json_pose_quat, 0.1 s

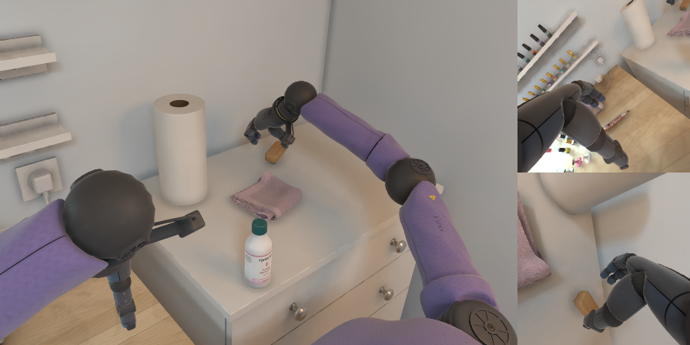R 824 -428 90, 21 -46 -86, 90 43 -2, 64, tips 17 1 106, 26 80 107, 7 80 107. L 458 150 224, 0 -1 -100, -100 0 0, 83, tips 17 11 104, 26 -92 107, 7 -92 107. Camera 54 277 628, 64 -56 -52, -64 -77 4
{"right": {"position": [0.824, -0.428, 0.090], "rotation": [0.220, 0.511, 0.818, -0.147], "gripper": 0.064, "thumb": [0.017, 0.001, 0.106], "index": [0.026, 0.080, 0.107], "middle": [0.007, 0.080, 0.107]}, "left": {"position": [0.458, 0.150, 0.224], "rotation": [0.002, 0.707, -0.707, 0.002], "gripper": 0.083, "thumb": [0.017, 0.011, 0.104], "index": [0.026, -0.092, 0.107], "middle": [0.007, -0.092, 0.107]}}

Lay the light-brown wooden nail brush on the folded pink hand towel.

{"right": {"position": [0.841, -0.453, 0.074], "rotation": [0.250, 0.496, 0.816, -0.161], "gripper": 0.065, "thumb": [0.017, 0.000, 0.106]}}
